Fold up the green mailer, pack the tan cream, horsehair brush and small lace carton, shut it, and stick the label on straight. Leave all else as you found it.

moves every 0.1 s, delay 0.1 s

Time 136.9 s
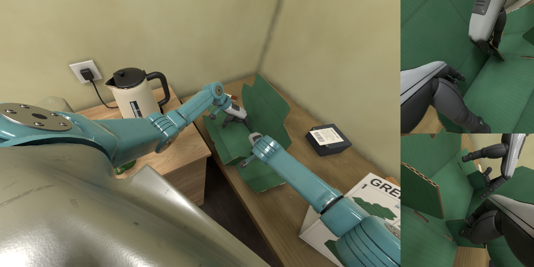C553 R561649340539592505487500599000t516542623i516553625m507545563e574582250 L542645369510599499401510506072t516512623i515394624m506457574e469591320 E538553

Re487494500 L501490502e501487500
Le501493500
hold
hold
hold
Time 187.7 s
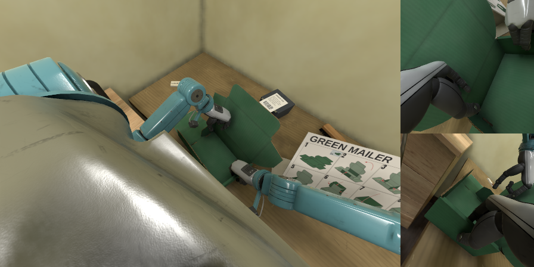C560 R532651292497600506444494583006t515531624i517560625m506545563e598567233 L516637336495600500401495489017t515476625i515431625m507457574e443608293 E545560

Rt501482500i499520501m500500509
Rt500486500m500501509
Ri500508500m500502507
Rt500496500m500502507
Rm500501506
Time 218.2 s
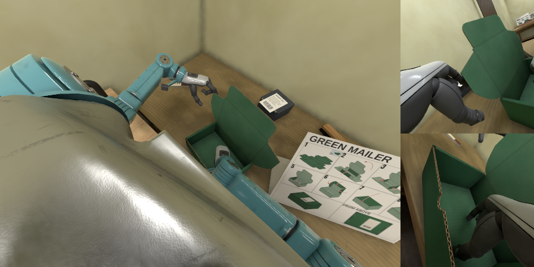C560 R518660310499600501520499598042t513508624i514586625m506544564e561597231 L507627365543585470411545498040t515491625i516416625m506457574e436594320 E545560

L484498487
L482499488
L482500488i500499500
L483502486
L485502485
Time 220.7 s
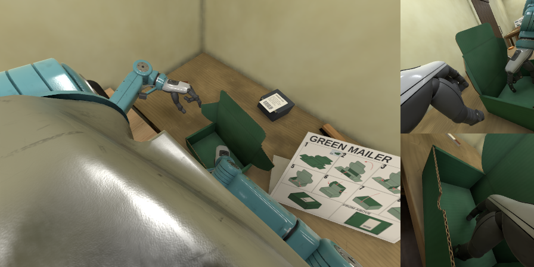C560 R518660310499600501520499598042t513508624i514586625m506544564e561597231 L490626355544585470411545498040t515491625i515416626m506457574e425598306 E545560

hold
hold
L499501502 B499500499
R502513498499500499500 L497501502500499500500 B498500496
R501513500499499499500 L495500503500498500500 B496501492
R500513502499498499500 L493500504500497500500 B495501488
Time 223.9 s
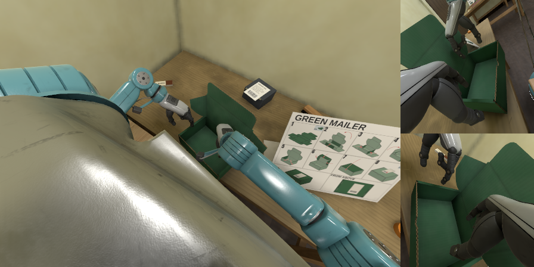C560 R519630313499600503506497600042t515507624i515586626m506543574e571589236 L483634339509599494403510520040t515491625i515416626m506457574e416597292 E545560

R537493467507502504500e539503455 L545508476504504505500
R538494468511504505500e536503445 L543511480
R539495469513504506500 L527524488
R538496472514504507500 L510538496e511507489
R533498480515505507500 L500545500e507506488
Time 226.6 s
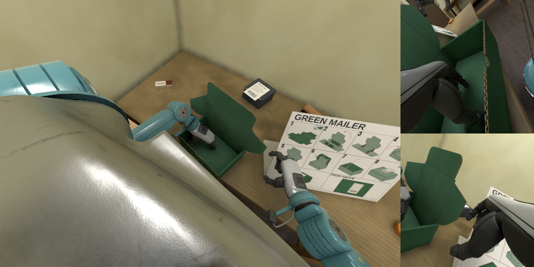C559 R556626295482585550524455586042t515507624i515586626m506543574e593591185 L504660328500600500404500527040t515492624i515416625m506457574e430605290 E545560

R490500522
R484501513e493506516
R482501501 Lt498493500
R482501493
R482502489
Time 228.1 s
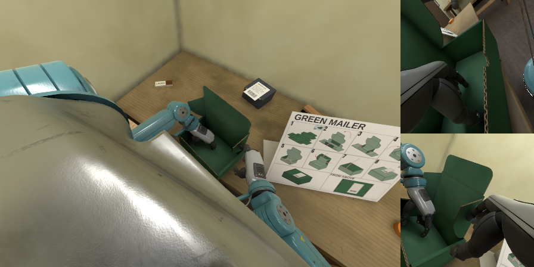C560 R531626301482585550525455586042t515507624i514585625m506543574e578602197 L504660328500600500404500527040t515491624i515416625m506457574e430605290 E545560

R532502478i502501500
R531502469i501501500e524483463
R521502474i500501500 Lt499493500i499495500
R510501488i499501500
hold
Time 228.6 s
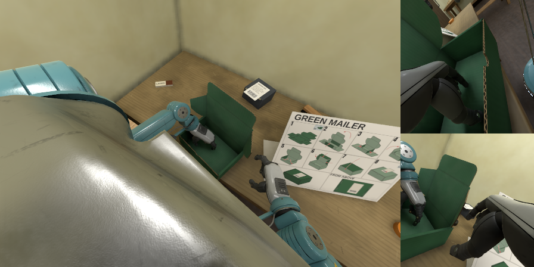C559 R544626290482585550524455586042t515507624i516586625m506543574e587596185 L504660328500600500404500527040t515491624i515415625m506457574e430605290 E545560

Ri499500500 Lt500493500
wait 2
Lt501494500
R502501501
Li499496500
Lt501494500
Li499496501
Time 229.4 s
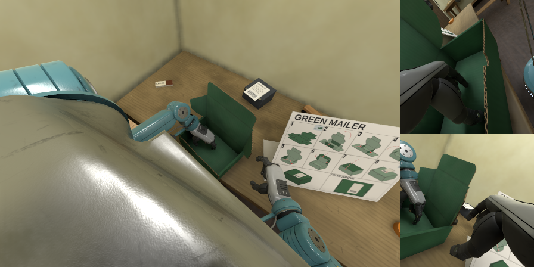C560 R544626290482585550524455586042t515507624i515586625m506543574e587595183 L504660328500600500404500527040t516491624i515415625m506457574e430605290 E545560

L499513500t502494501
L499512500t502496501i499493501
R501501502 L499504501t502498501i499490500
L500495501t502499500i499489499
L501480501t502501500i499491498
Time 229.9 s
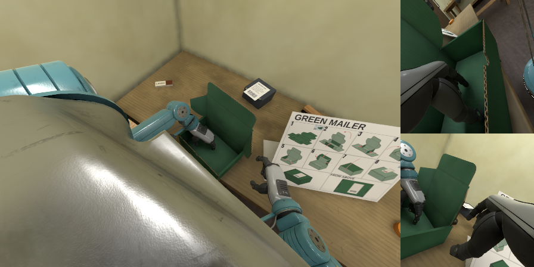C560 R544627289482585550524455586042t515507624i515586625m506543574e587595183 L503660328500600500404500528041t517489625i515410626m506457574e430604290 E545560

L500465500t499504500i500502499e496497503
L499460499t498505500i501505500
L500461500i501505500
L500462501t498502499
L500464500i500502500
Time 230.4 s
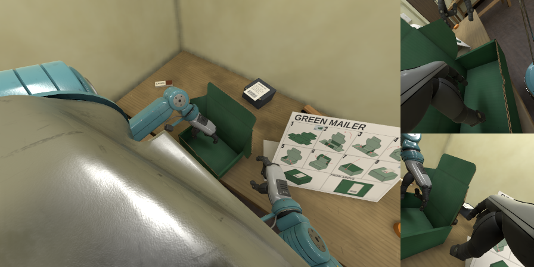C560 R544627289482585550524455586042t515507624i515586625m506543574e587595183 L503642328500600500404500527045t516494625i515411625m506457574e428603292 E545560

L500477500
L500492500
hold
hold
Lt500501500i500499500m500500501
Lt500505501i501494501m500499512
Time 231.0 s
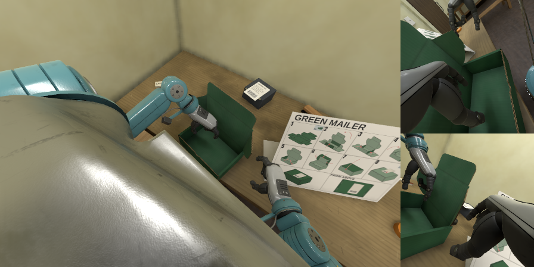C560 R544627289482585550524455586042t515507624i515586625m506543574e587595183 L503634328500600500404500527045t515494624i515412625m506457574e427602295 E545560

Lt500511501i503492501m499488533
Lt500514500i505486500m498460547
Lt500513498i505491499m498441538
Li503491498m499448519
Lm500475503
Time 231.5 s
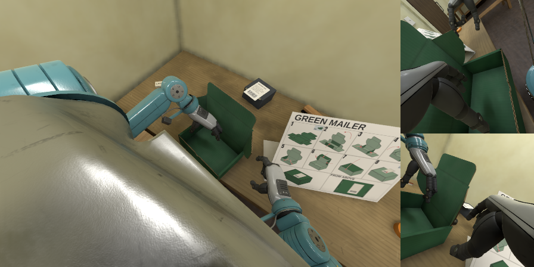C560 R544627289482585550524455586042t515507624i515586625m506543574e587595183 L503634328500600500404500527089t515510624i520398625m504413625e427602295 E545560

Lm500489499
hold
Rt500499500i500501500
Rt500495501i501506501m499501511
Rt500488501i503509501m498512532
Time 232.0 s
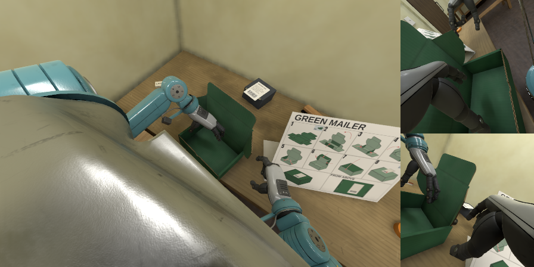C560 R544627289482585550524455586043t515507624i515587625m506543575e587595183 L503634328500600500404500527096t515512623i521394624m504394625e427602295 E545560

Rt500484499i505516499m498540547
Rt500486498i505511499m499560539
Rt500491498i503509498m500552520
Ri502504499m500525503
Rm500511499
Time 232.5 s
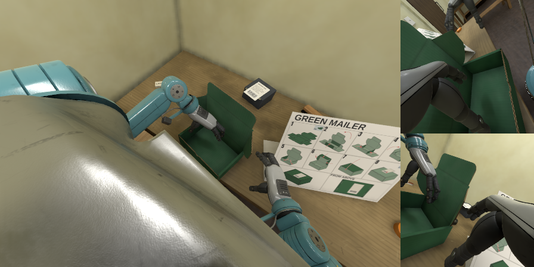C560 R544627289482585550524455586096t515488623i521604625m504600626e587595183 L503634328500600500404500527096t515512623i521394624m504394625e427602295 E545560

hold
R499500499m500504500 L499500499 B501500500
R497500497 L497500496 B504501499
R494500494500499500500 L494500494e496501491 B507501497
R492501493 L492501493500499500500 B510502496
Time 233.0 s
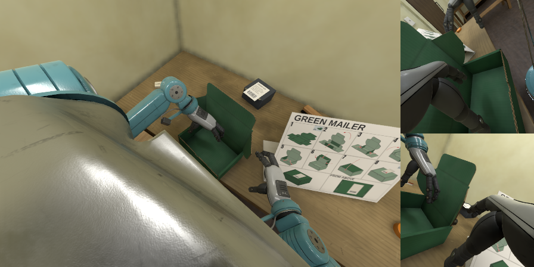C560 R544627289482585550524455586096t515488623i522605624m504606625e587596182 L503634327500600500404500527096t515512623i521394624m504394625e426602295 E545560

R492501492 L491500491 B511502496
R493500493500499500500 L491500491 B511502496
R494500494 L493500493500499500500 B509502497
R496500496 L496500495 B505501498
hold
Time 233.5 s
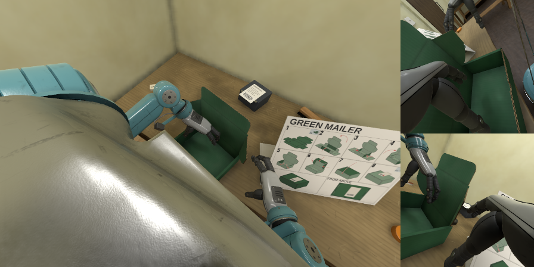C560 R540627285481585549523455586096t515488623i522605624m504606625e585596179 L498634323500600500403500525096t515512623i521394624m504394625e422601289 E545560

L499500499
hold
hold
R516502495499501500500t500502500i500496501m500498500 L479500506t500499500i500505501m500502500
R532503489t500507501i500491501m500493500 L457500511t500493501i500512501m500508500
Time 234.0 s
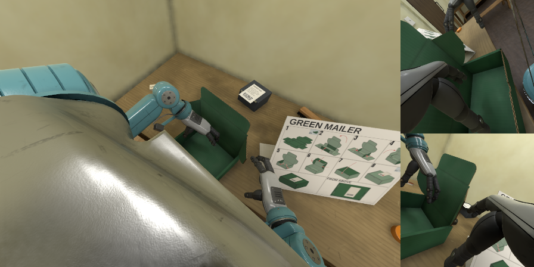C560 R540627285481585549523455586096t515488623i522605624m504606625e585596179 L497634323500600500403500525096t515512623i521394624m504394625e422601288 E545560

R539503486499502500500t500509501m500489500 L448500516500497500500t500488501i500516501m500513500e470483487
R539504487499502500500t500508501i500494500m500495500 L451500520500494500500t500485501i500513500m500513500e477486486
R540505488499502500500m500495500 L454500526500489500500t500487500i500511500m500512500e484489488
R539505487498502500500t500505501i500497501m500499500 L457500530500485501500t500489500i500505500m500511500
R539504487498503500500t500501500i499500500m500498500 L465500530500482501500i500504500m500505500
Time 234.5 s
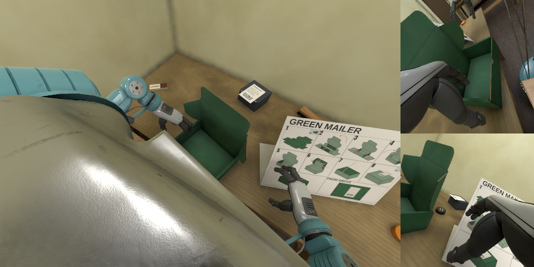C560 R560629278483586548526457586083t515498624i521595625m504597625e593586170 L472634334501600500401501514068t515495624i521414625m504410625e409593283 E545560

R539504488498503500500 L474500528500481501500m500505500
R539504488498503500500i500501500 L484500526500481500500t500495500i500504500m501500500
R539504489497504500500 L490501524500481500500t500499500i500501500m500502500
R540504489497505500500 L493501523500481501500
R540504490496505500500e510481495 L493501523501481501500
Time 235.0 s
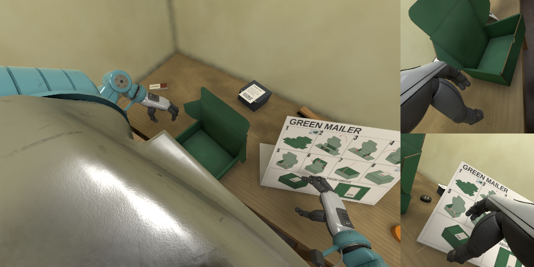C560 R581631271485588545531461587082t515499624i521596626m504596625e598576162 L461634347501600499402501480057t515489624i521418625m504416625e409593282 E545560

R539503490496506500500e510481497 L493501523501481500500
R539503490495507500500 L493501523500481500500
R539503489494508500500 L493501523500481500500
R539503490494508500500 L493501523500481500500
R539502490494509500500 L493501524501481500500e512509506
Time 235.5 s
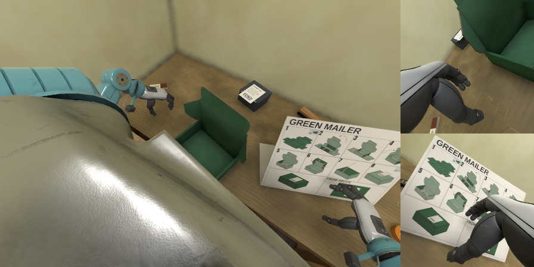C560 R602633266490592539542468585082t515498624i521595626m504596625e603568160 L458635360501600500415500447058t515489624i521417625m504416625e413596283 E545560

R540502489494509500500 L492501526501481501500e513509508
R540502489493509500500 L491502530500481501500e513507513
R539501489493509501500 L490503535500481500500e513504519
R538502489493510501500 L490504537500482500500e514503521
R538502488493510500500 L490503537500482500500
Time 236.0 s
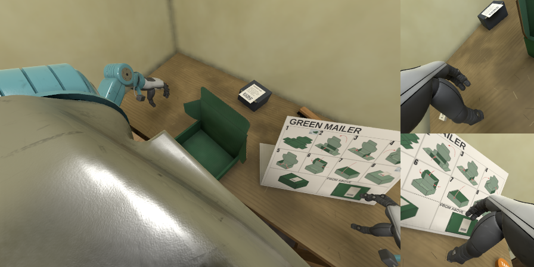C560 R623634260495596529556479580082t515498624i521595626m504596625e607560161 L453636376501600500438500421058t515489624i521417625m504416625e419599289 E545560

R539503488493509500500 L490502537501481501500
R539503489493509500500 L489503538501481501500
R539503489494509500500 L489503538501481501500
R539503489493510500500 L489503538500481500500
R539504488493510500500 L490503537500481500500
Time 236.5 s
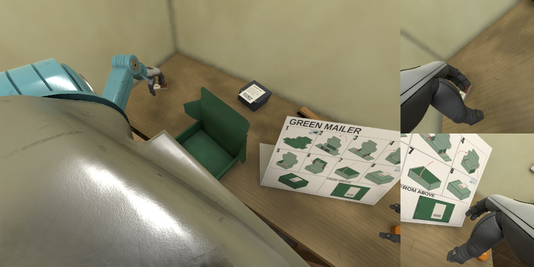C560 R644636253498598518569488572082t515498624i521595626m504596625e610557165 L447637395500600500468500405058t515489624i521417625m504416625e427600302 E545560

R539504489493510500500 L490503537501481500500
R539505489493510500500 L490503538501481501500
R539504490493510500500e507499521 L489502538500481501500
R539504489492510500500e507498523 L489502538500481501500
R537504490493509500500 L490503535501482500500
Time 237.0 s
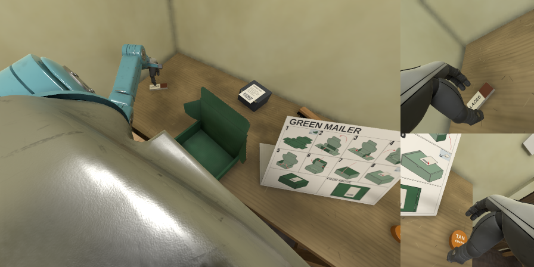C560 R664638247500600505581497559082t515498624i521595626m504596625e613556173 L441639415500600499502499400058t515490624i521417625m504416625e437595318 E545560

R523503493496506500500 L495502522501489500500
L498500508
hold
hold
hold
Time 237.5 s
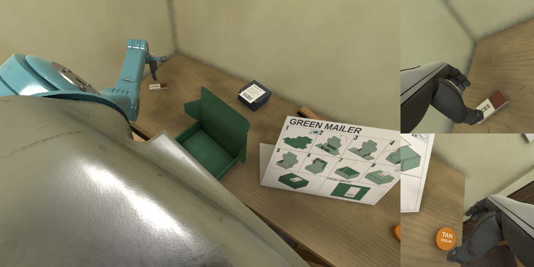C560 R672639244500600500585500553082t515498624i521595626m504596625e614556180 L439639423500600500516500401058t515490624i521417625m504416625e442590327 E545560

hold
hold
R500500499
R500500499
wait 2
R501517500 L499516500
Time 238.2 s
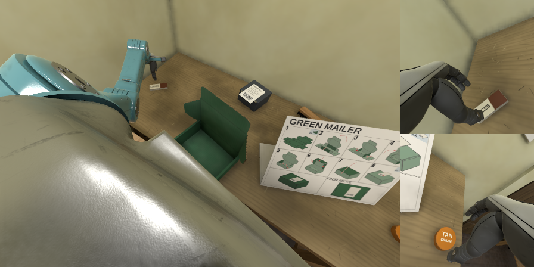C560 R672639244500600500585500553082t515498624i521595626m504596625e614556179 L439639423500600500515500401058t515490624i521417625m504416625e442590327 E545560

R502533501 L498533501500499500500
R501542501 L499542501
R501539501 L499539501
R500532500 L499530500
R500522500 L500520500
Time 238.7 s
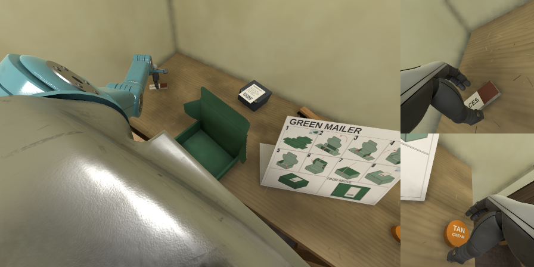C560 R673656244499600500585500553082t515498624i521595626m504596625e612565187 L439656423500600500516500401058t515490624i521417625m504416625e444588329 E545560

R500512500 L500510500
R501504500
hold
hold
hold
hold
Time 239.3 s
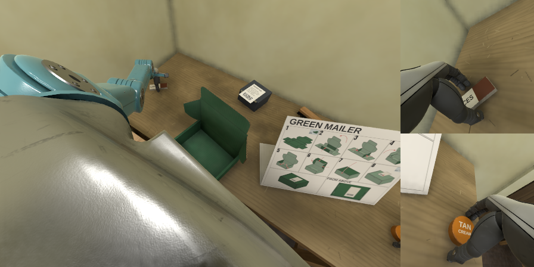C560 R673660244500600500585500553082t515498624i521595626m504596625e610569192 L439660423500600500516500401058t515490624i521417625m504416625e446586332 E545560

hold
L500501500
hold
L500501500
L500501500
L500501500
hold
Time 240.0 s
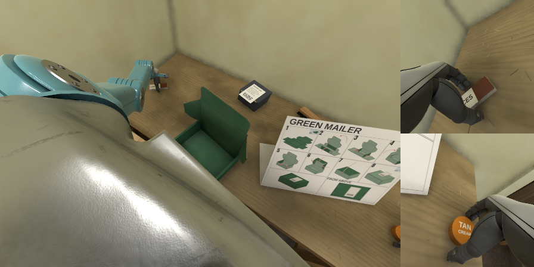C560 R673660244500600500585500553082t515498624i521595626m504596625e610569192 L439660423500600500516500401058t515490624i521417625m504416625e446585332 E545560

hold
Rt500505500i500497500m500495500 Lt500495500i500505500m500505500
hold
Rt500505500i500497500m500495500 Lm500505500
Rt500505500i500497500m500495500 Lt500496500i500505500m500505500
Rt500505500i500497500m500495500 Lt500496500i500505500m500505500
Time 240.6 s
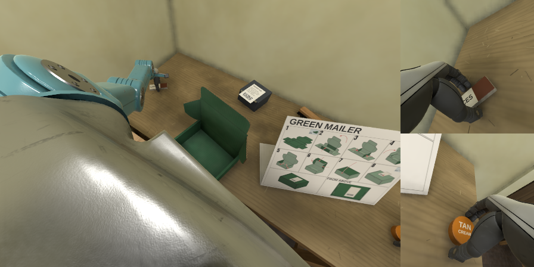C560 R673660244500600500585500553073t515503624i521592626m504591625e610569192 L439660423500600500516500401049t515485624i521422625m504421625e446585332 E545560

Rt500505500i500497500m500495500 Lt500496500m500505500
Rt500505500i500497500m500495500 Lt500496500i501505500m500505500
Rt500504500i500497500m500495500 Lt500496500i501505500m500505500
Rt500504500i500497500m500495500 Lt500496500m500505500
Rt500504500i500496500m500495500 Lt500496500i500505500m500505500
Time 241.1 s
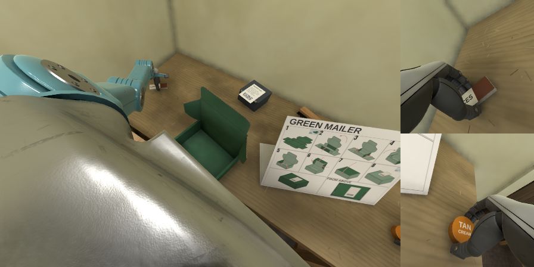C560 R673660244500600500585500553060t515510624i521588626m504583625e610569192 L439660423500600500516500401036t515480624i521429625m504429625e446585332 E545560

Rt500504500m500495500 Lt500501500i500505500m500505500
Rt500504500i500496500m500495500 Lt500499500i499500500m500501500
Rt500499500i500496500m499500500 Lt500494499i500501499
Ri500496500m500501500 Lt500490498i500502499m500500499
Ri500496500
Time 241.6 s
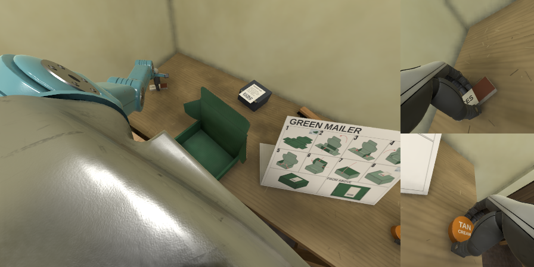C560 R673660244500600500585500553054t516512624i521582626m504579626e610569192 L439660423500600500516500401033t515479624i521431625m504431625e446585332 E545560

Ri500495500 Lt500493499i500504499m500503499
Rt500502500i500499500m500499500
Rt500507500i500498500m500498500
Rt500508499i500498499m500497499
Rt500508499i500496499m500497499
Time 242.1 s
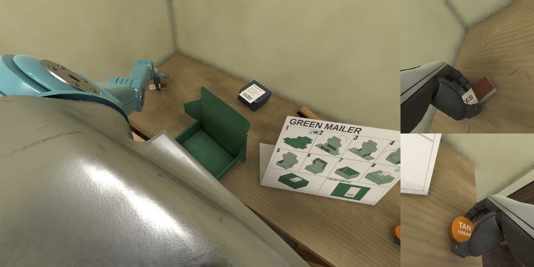C560 R673660244500600500585500553053t515512624i521580626m504579626e610569192 L439660423500600500516500401032t515478624i521431625m504431625e446585332 E545560

Ri500495499
Rm500497500
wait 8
Rt501511499i499493499m500496499
Rt501514499i499491499m500495499
hold
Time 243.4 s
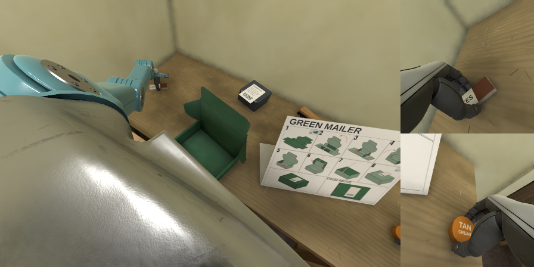C560 R673660244500600500585500553051t515513624i521580625m504579625e610569192 L439660423500600500516500401032t515478624i521431625m504431625e446585332 E545560

hold
R500491500 L500490500
R499481500 L500480500
R497471499 L501471497500501500500
R492468499500499500500e507477476 L503468491500503500500
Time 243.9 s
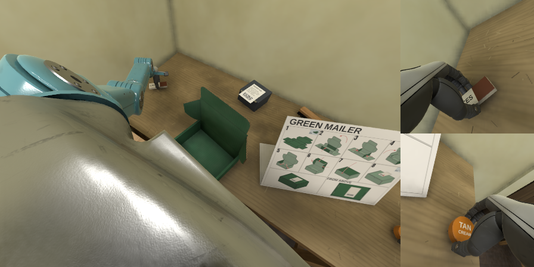C560 R673656244500600500585500553050t515513624i521580625m504578625e611567189 L439656423500600500516500401032t515478624i521431625m504431625e444587330 E545560

R478471498500494500500 L508472479500509500500
R464476496500490500500 L512478468500515500500
R456480495500488500500 L515482461500519500500
R453481496500487501500 L515483459500520500500
R451484498500486501500 L516484459499519500500
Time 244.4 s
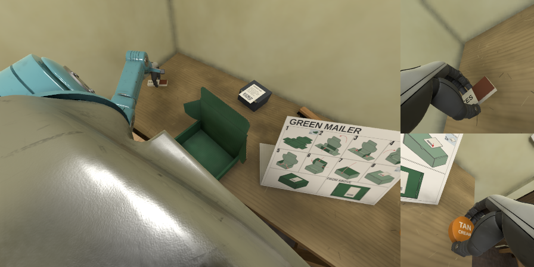C560 R660643243501600500578499563050t515513624i521580625m504578625e612557172 L443643411500600500497500400032t515478624i521431625m504431625e436597315 E545560

R451486499500486501500 L515485459499519499500
R450489501500486501500 L514487461500519499500
R450490504500485501500 L512489463500520500500
R450493507500485501500 L510491466499520500500
R450495509499485501500 L508493468499519499500
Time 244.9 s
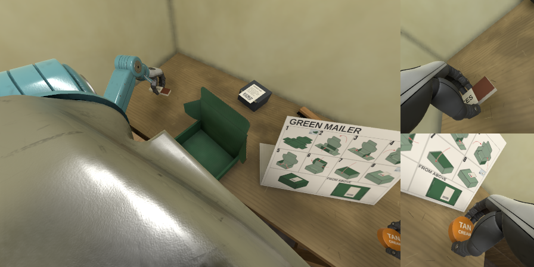C560 R634635243500600500560499580050t515513624i521580625m504578625e609551160 L451636390499600501463500407032t515478624i521431625m504431625e426600299 E545560

R450497511499485500500 L506496470499519499500
R450497512500485500500e502502505 L505497471500519500500
R450498512500485501500 L504498472500519500500
R450498512500485501500 L504499472499519499500
R449498512500485501500 L503498472499519499500e489495488
